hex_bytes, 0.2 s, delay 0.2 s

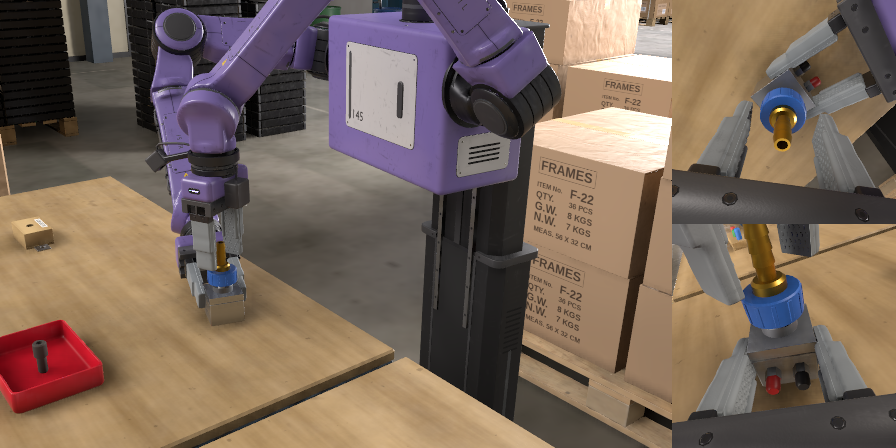R -169 489 982, 33 26 -91, -94 0 -34, 50. L -164 417 967, 1 100 0, 45 0 89, 53. Base. Camera 520, 0 36 93, 100 0 0

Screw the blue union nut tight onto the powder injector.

80080080080080080093B8017FD8B080080080068F800800800
